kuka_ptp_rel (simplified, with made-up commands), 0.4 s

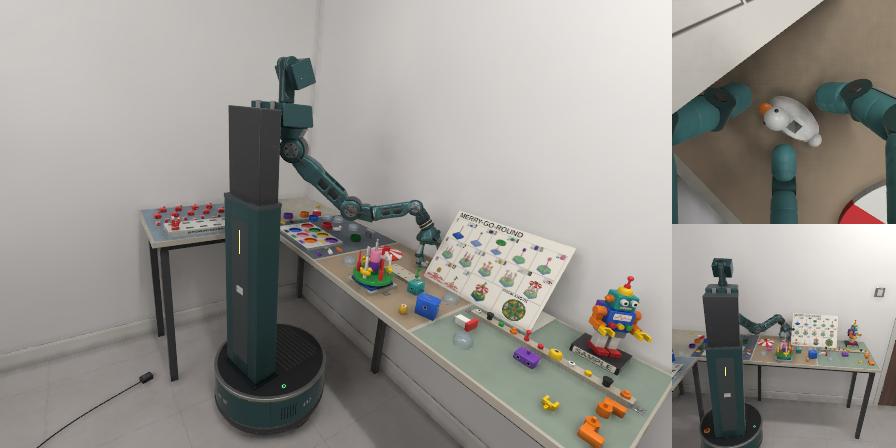R joints 54 44 61 -13 -64 -165, 407 -505 823, -2 -7 -100, -36 93 -5, 48, tips 0 -32 152, 28 16 153, -28 16 153. Torso joints 602. Base. Camera -830 -1061 1391, 71 62 -32, 68 -73 9

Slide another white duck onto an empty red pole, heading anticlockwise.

PTP_REL {A1 0.05, A2 -0.15, A3 -0.87, A4 -0.08, A5 0.98, A6 0.20}
GRIP(48.3)
